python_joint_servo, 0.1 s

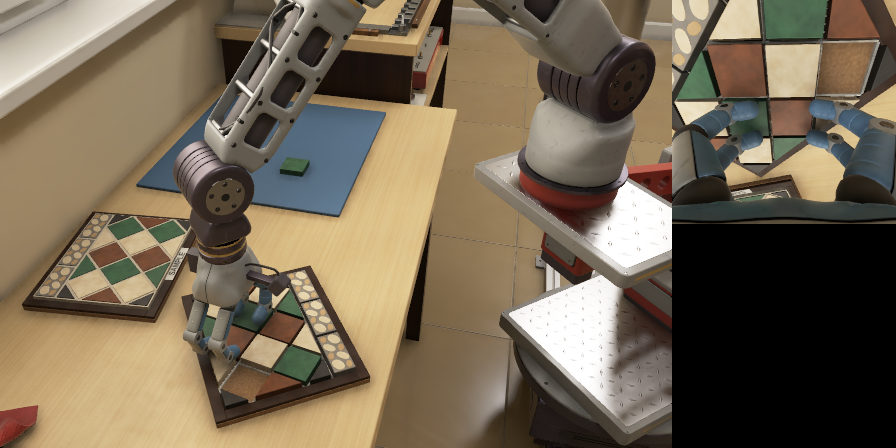R joints -2 47 93 0 40 -37, 917 17 20, -1 0 -100, 78 63 0, 49, tips 19 -32 130, 18 33 131, -18 33 130, -18 -32 130. Torso joints 317. Base. Camera 1085 645 670, -37 -72 -59, -89 46 0
arm.servo_j([-0.027, 0.826, 1.627, 0.001, 0.695, -0.649])
arm.gripper.move(0.049)
arm.move_thumb(0.019, -0.032, 0.130)
arm.move_index(0.018, 0.033, 0.131)
arm.move_middle(-0.018, 0.033, 0.130)
arm.move_ring(-0.018, -0.032, 0.130)
torso.move(0.317)
base.move(0.000, 0.000, 0.000)

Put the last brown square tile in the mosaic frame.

arm.servo_j([-0.017, 0.792, 1.643, 0.000, 0.713, -0.663])
arm.gripper.move(0.047)
arm.move_thumb(0.019, -0.033, 0.131)
arm.move_index(0.018, 0.031, 0.130)
arm.move_middle(-0.018, 0.032, 0.130)
